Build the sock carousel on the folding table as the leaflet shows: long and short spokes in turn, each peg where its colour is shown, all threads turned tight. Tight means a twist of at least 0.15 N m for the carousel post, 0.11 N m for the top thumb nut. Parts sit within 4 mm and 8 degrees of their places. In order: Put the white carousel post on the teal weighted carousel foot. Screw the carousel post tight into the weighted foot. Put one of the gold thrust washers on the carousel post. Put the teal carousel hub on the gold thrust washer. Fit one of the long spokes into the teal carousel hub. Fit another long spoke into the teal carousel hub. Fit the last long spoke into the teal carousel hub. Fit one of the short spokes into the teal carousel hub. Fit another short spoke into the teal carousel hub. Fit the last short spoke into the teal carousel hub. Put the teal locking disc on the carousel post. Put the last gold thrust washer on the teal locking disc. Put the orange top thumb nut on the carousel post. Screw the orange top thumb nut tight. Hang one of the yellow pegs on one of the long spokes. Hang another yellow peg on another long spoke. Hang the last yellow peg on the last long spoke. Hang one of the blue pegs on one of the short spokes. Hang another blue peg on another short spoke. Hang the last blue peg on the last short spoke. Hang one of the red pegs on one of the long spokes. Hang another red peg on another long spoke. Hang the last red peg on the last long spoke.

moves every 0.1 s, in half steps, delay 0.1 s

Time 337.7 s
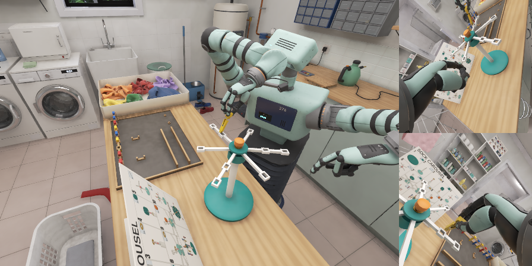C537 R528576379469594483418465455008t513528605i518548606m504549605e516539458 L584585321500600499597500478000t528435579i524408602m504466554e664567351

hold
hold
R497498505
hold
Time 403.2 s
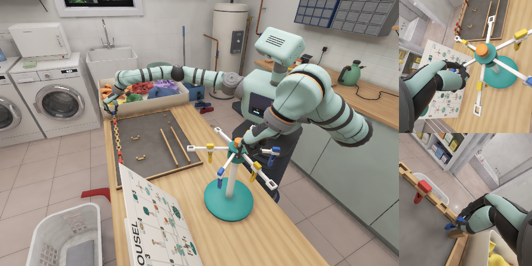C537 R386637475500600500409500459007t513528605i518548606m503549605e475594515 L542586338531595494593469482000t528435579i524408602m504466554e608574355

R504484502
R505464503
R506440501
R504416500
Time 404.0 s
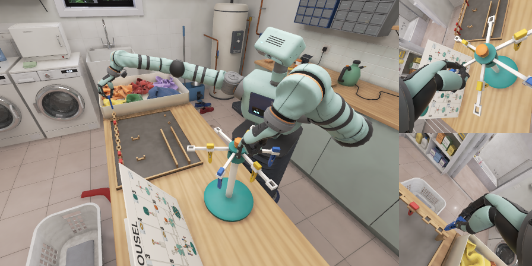C537 R387610475500600499409500459007t513529605i517548606m503549605e475586509 L542586338531595494593469483000t528435579i524408602m504466554e608574355

R573418447499500506500
R591444433497500505500
R600460424496498504500
R602468421496498504500
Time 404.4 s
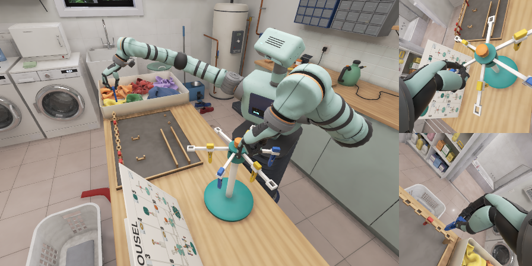C537 R406594460495600498409495459007t513529604i517548606m503549605e479577519 L542585338531595494593469483000t528435579i524408602m504466554e608574355

R603470419497498505500
R603470419497498505500
R603468419496498504500
R603468419496498503500e498478468
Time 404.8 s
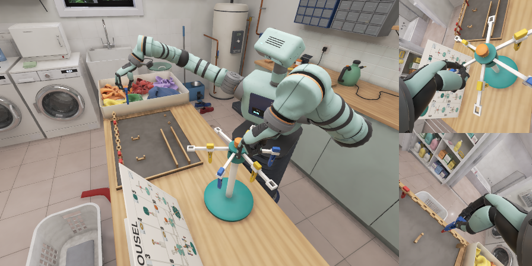C537 R425589445490599496410490458007t513529604i517548606m503549605e480575520 L542586338531595494593469482000t528435579i524408602m504466554e608574355

R603468419496498503500
R603468419497498505500
R602470421497498505500
R602470421497498505500
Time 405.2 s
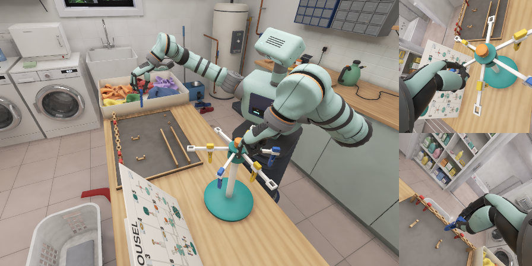C537 R450582426486599493411484458007t513529604i517548606m503549605e480568509 L542586338531595494593469482000t528435579i524408602m504466554e608574355

R602468421497498505500
R602466421497498505500
R603468424497498505500
R603472426496498504500
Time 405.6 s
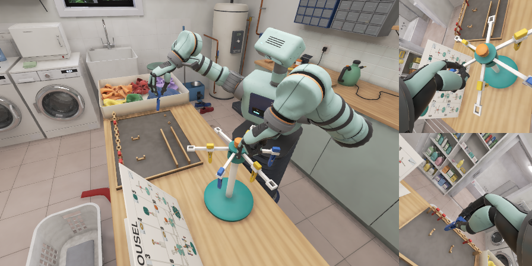C537 R469576411482598492412480457007t513529604i517548606m503549605e482562497 L542586338531595494593469482000t528435579i524408602m504466554e608574355

R608474431495498506500
R612478437496496507500
R616486446496496507500
R620492457496498509500
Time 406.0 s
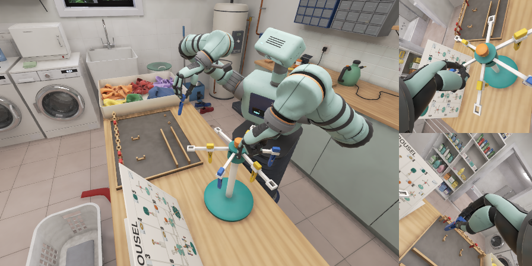C537 R493571396477597489414474456007t513529604i517548606m503549605e491553480 L542586338531595494593469482000t528435579i524408602m504466554e608574355

R623496463496498509500
R622500469496498509500
R601512476495498506500
R564528487496498503500
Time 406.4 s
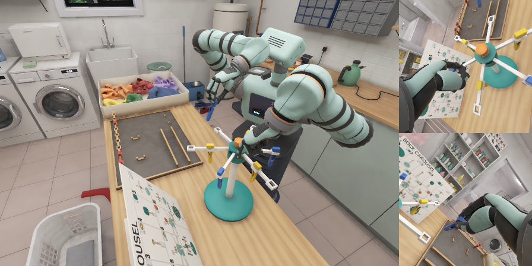C537 R519572388470594485416467456007t513529604i517548606m503549605e507543468 L542586338531595494593469482000t528435579i524408602m504466554e608574355

R529528496
R508514502
hold
hold
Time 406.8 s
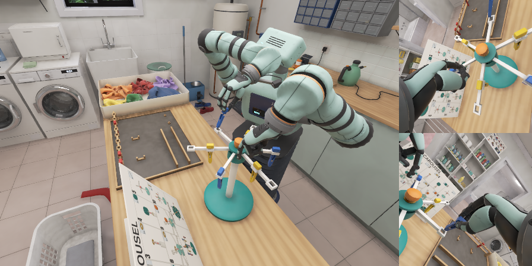C537 R525577386470594484417466456007t513529604i517548606m503549605e513541463 L542586338531595494593469482000t528435579i524408602m504466554e608574355

hold
hold
hold
R496498503
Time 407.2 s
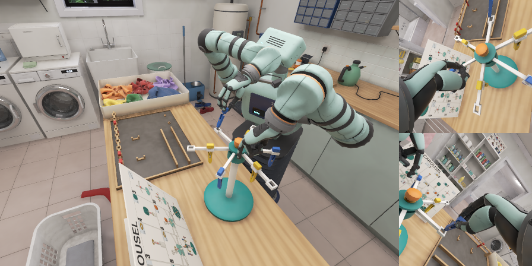C537 R525576386470594484417466456007t513529604i517548606m503549605e513541464 L542586338530595494593469482000t528435579i524408602m504466554e608574355

R496498504
hold
hold
hold
R501500503496500503500
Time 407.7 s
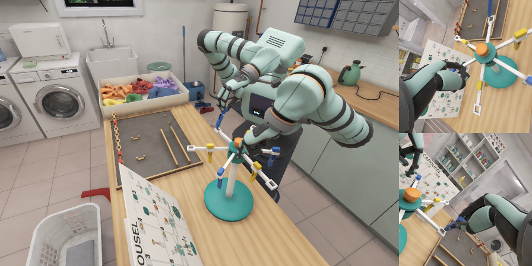C537 R525577387470594484417466456007t513529604i517548606m503549605e512541464 L542586338530595494593469482000t528435579i524408602m504466554e608574355

R499502502493500505500
R501506503
R504508504497500501500
R510506507
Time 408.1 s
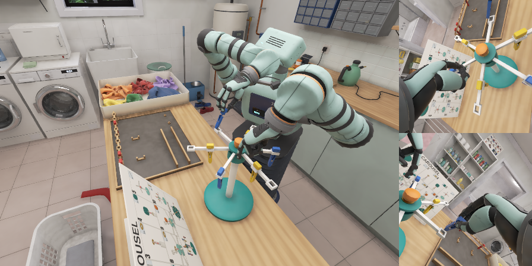C537 R525578386468593481418463457007t513529604i517548606m503549605e512541464 L542586338530595494593469482000t528435579i524408602m504466554e608574355

R512502508501500498500
R506500505504500491500
R496498500509500482500e479518492
R484500496512500475500
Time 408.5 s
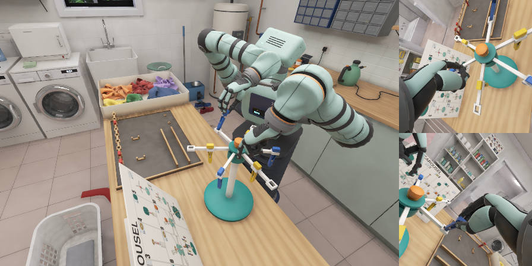C537 R526579387472595483416467457007t513529604i517548606m503549605e511542463 L542586338530595494593469482000t528435579i524408602m504466554e608574355

R477504493515500470500
R478510491515500470500
R479514492512500472500
R487526498506500483500
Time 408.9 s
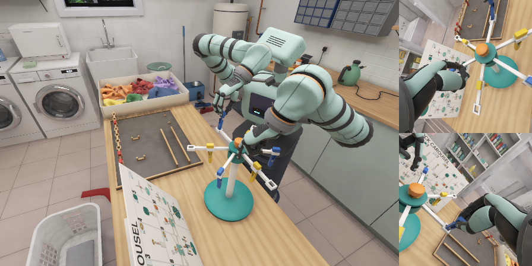C537 R523581385491599494412489455007t513529604i517548606m503549605e507546462 L542586338531595494593469482000t528435579i524408602m504466554e608574355

R498536504
R501540503
R501538503
R501530503
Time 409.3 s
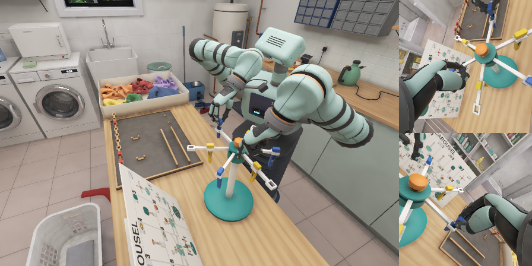C537 R521589385498600496411497454007t513529604i517548606m503549605e503550461 L542586338530595494593469482000t528435579i524408602m504466554e608574355

R499518502
R499506502
R501500503
Rt500511496i500490496
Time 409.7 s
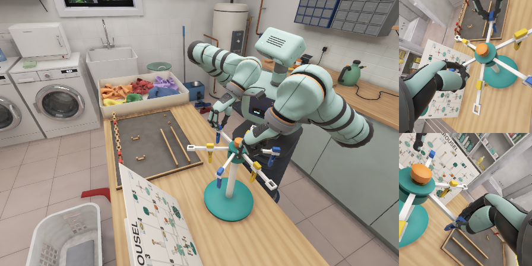C537 R521594385498600496411497454007t513529604i517548606m503549605e502552460 L542586338531595494593469482000t528435579i524408602m504466554e608574355

hold
Rt500508498i500492498
Rt500503500i499498500m500499500
Rt501500500i499501500m500501500
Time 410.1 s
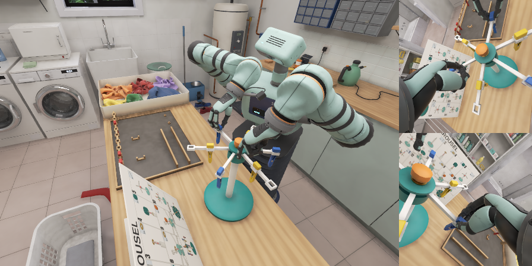C537 R521594385498600496411497454008t512528604i518548606m503549605e502552460 L542586338530595494593469482000t528435579i524408602m504466554e608574355

Rt501500500i499502500m500502500
Rt501499500i500503500m500502500
Rt500498500i500503500m500503500
Rt500495500i500507500m500505500
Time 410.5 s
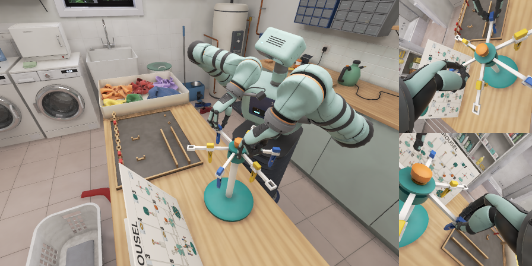C537 R521594385498600496411497454011t513527605i517550606m503551605e502552460 L542586338530595494593469482000t528435579i524408602m504466554e608574355

Rt500490500i500511499m500510500
Rt500486500i500514499m500514500
Rt500490500
hold
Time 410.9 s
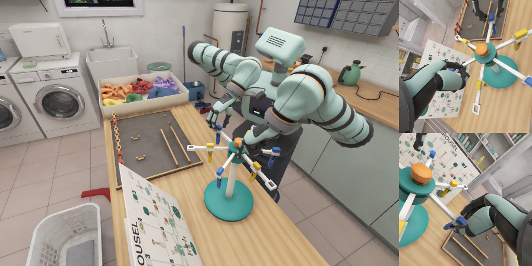C537 R521594385498600496411497454035t513515605i518563605m503563606e502552460 L542586338530595494593469482000t528435579i524408602m504466554e608574355

hold
hold
hold
R501492503
R501472503
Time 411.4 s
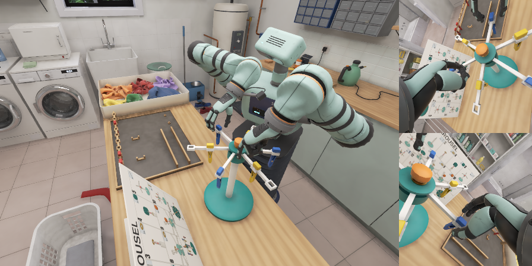C537 R521594385498600496411497454042t513512605i518567605m503567605e502552460 L542586338530595494593469482000t528435579i524408602m504466554e608574355

R501452503e509492500
R503448504e509492500
R503454504
R501470503
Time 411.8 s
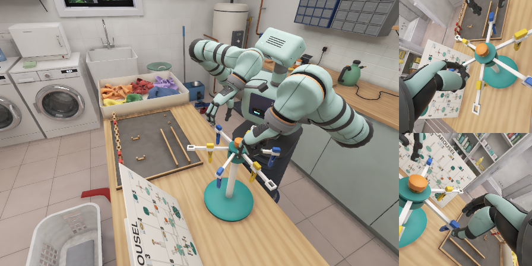C537 R521586385499600497411497454042t513512605i518567605m503567605e504550461 L542586338530595494593469482000t528435579i524408602m504466554e608574355

hold
hold
hold
hold
hold
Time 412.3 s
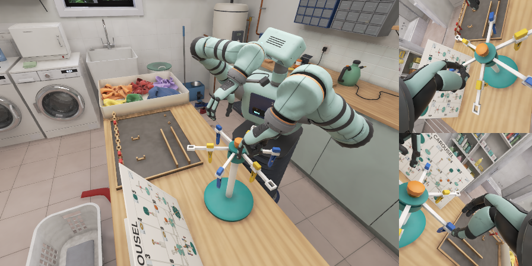C537 R521583384498600497411497454042t513512605i518567605m503567605e505548461 L542586338531595494593469482000t528435579i524408602m504466554e608574355

L501496507 B501501500
L496496512 B502504501
L495498515 B503506501
L494498517 B504508501
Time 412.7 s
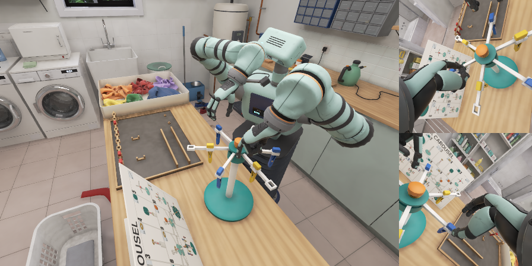C537 R522583384498600496411497454042t513512605i518567605m503567605e505548461 L542585338531595494593469483000t528435579i524408602m504466554e608574355

L491498522500502500500 B504511501
L490498529 B505512502
L492496530 B506513502
L487496529 B506513502
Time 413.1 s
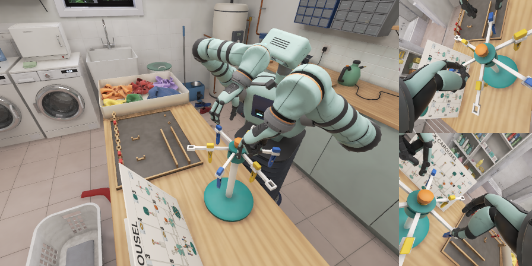C537 R525583377498600496411497454042t513512605i518567605m503567605e508548454 L542586338531595494593469482000t528435579i524408602m504466554e610574350

L487498529 B506513502
L488496528 B506512502
L490496524 B505510501
R500496504 L491498522 B504509501
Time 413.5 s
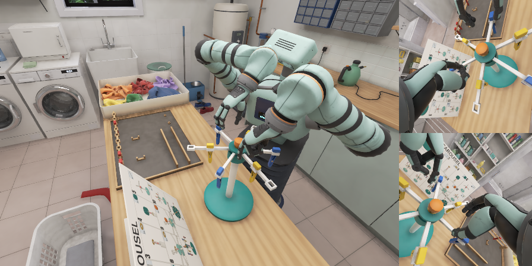C537 R528583371498600497412497453042t513512605i518567605m503567605e511548448 L542586337531595494593469483000t528435579i524408602m504466554e611573345

L494496520500502500500 B503507501
L498496513 B502504501
hold
hold
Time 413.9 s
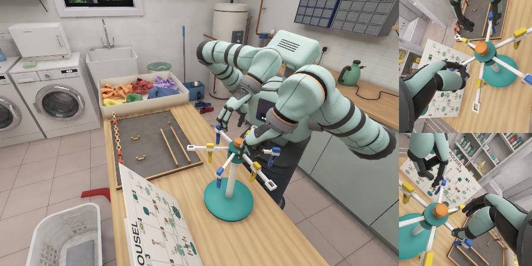C537 R529583369498600497412497453042t513512605i518567605m503567605e511548446 L543586337531595494593469482000t528435579i524408602m504466554e612573344

R495498506 L504496506
R470498505 L528496512
R442498504 L556500518
R413500507500502500500 L573512529
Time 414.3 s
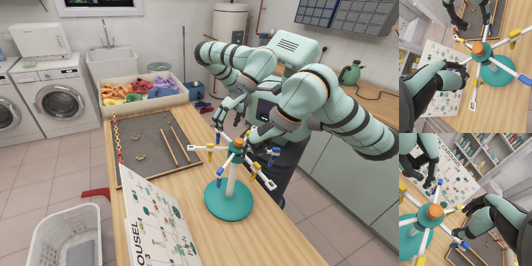C537 R522583370499600496412497453042t513512605i518567605m503567605e508550448 L548586339530595494593469482000t528435579i524408602m504466554e619574341

R390500509 L574524536
R380502510502502501500 L545536526
R379506512503504499500 L514542507
R379512512 L494528495
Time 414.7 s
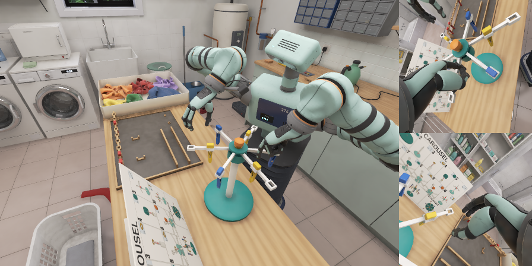C537 R497584371499600498411498455042t513512605i518567605m503567605e498558453 L559594344530595493593469482000t528435579i524408602m504466554e630579336

R381522513 L482508486
R386534520499502502500 L473498482
R392544526500504500500 L467496481
R397552526 L460496486
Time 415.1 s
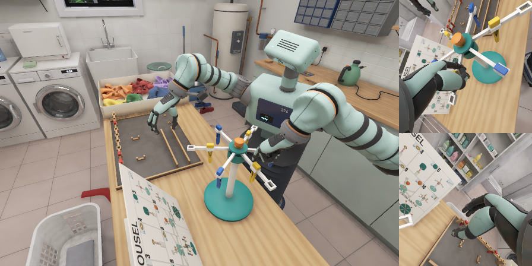C537 R471591374500600499410499456042t513512605i518567605m503567605e490568458 L553595339531595494593469482000t528435579i525408602m504466554e625580337

R400560525499502502500 L454496492
R401562526501502503500 L454498499
R402562528502502501500 L457498505
R403562527500502500500 L463496510
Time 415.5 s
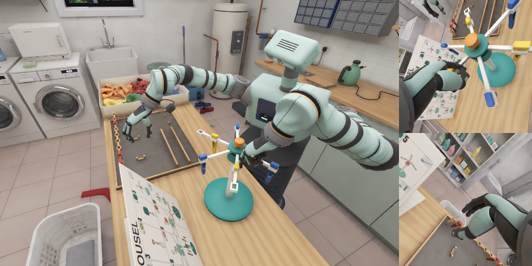C537 R448606379500600500409500458042t513512605i518567605m503567605e485578461 L542595338531595494593468482000t528435579i524408602m504466554e614579341

R407564524499502502500 L474494511
R417572522499502502500 L495484504
R432578519499502502500 L513472497
R459568510499502502500 L521458495
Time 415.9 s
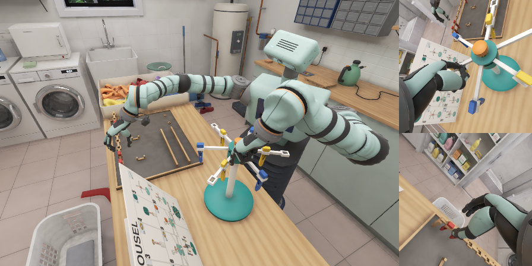C537 R430620383501600500409501459042t513512605i518567605m503567605e484586460 L539593339531595494593468482000t528435579i524408602m504466554e611578343

R485554503 L521450495
R499528502 L514464498
hold
hold
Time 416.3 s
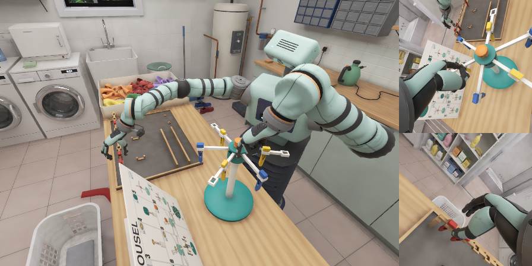C537 R426630384500600500409500459042t513512605i518567605m503567605e483592460 L542585338531595494593469482000t528435579i524408602m504466554e612573344

hold
hold
hold
R507494499
hold
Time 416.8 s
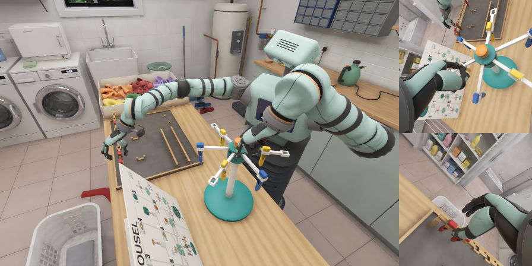C537 R426630384500600500409500459042t513512605i518567605m503567605e483592460 L542585338531595494593469482000t528435579i524408602m504466554e612573344

hold
hold
R504514500t500508500i500496500m500495500
R506530501i500495500
R506530501t500508500i500495500m500494500
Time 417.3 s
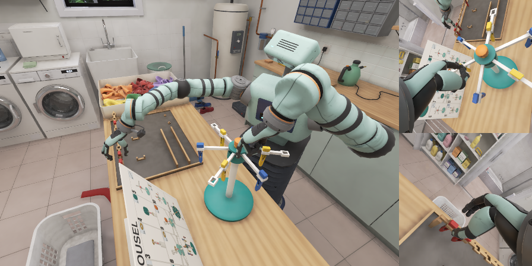C537 R426631383500600500409500459040t513513605i518566605m503566605e483593460 L542585338531595494593469482000t528435579i524408602m504466554e612573344

R504522502t500506499i500495500m500494500
R504512502t500506500i500495500m500494500
Rt500505500i500495500m500494500
R505498503t500504500i500495500m500494500
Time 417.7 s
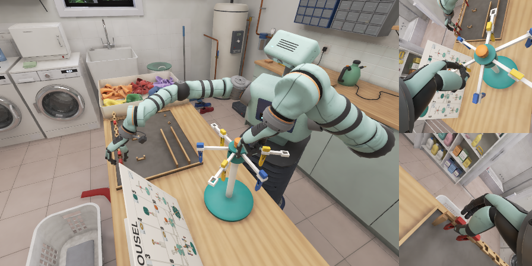C537 R426637383500600500409500459024t513523605i518559605m503558606e482595460 L542586338531595494593469482000t528435579i524408602m504466554e612573344

R504498502t500505500i500495500m500494500
Rt500505500i500495500m500494500
Rt500505500i500495500m500494500
Ri500495500m500494500
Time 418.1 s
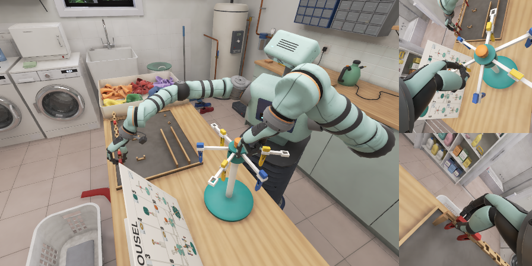C537 R426637383500600500409500459012t513528605i518553605m503551606e482595460 L542585338531595494593469482000t528435579i524408602m504466554e612573344

Rt500501499i500495500m500499499
Rt500504498i500498499m500497498
Rt500509497i500497498m501496497
Rt501513496i500495498m501494498
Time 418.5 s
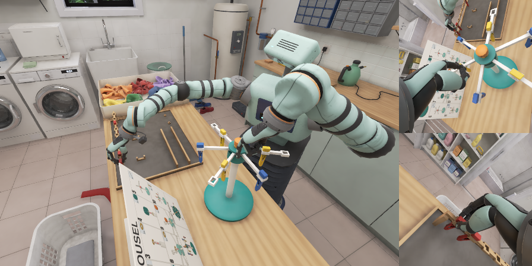C537 R426637383500600500409500459009t513528605i518550606m503550606e482595460 L542586338531595494593469482000t528435579i524408602m504466554e612573344

Rt501514496i500493498
Rt501513496
Rm500493497
R504494500t501512496
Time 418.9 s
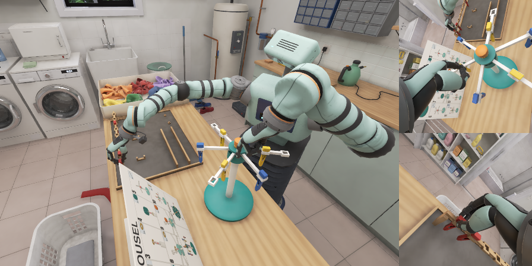C537 R426637383500600500409500459007t513530605i518550605m504550606e482595460 L542585338531595494593469482000t528435579i524408602m504466554e612573344

R504476500
R504454502
R505430503
R505408503502500501500
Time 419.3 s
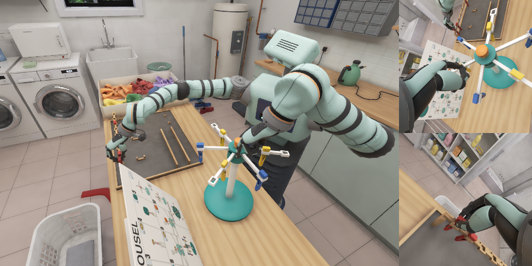C537 R426633383500600499409500459007t513530605i518550605m504550606e482594460 L542586338531595494593469482000t528435579i524408602m504466554e612573344

R504394502
R509386500
R530386495498500504500e520446479
R553392489496500507500e516444495
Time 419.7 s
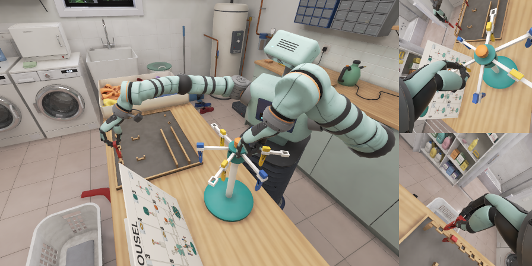C537 R427608383500600500409500459007t514530605i518550605m504549606e486581456 L542585338531595494593469482000t528435579i524408602m504466554e612573344

R580408485497500510500 Le493510501
R600422480496498512500
R607432476494498512500
R609434475494498512500
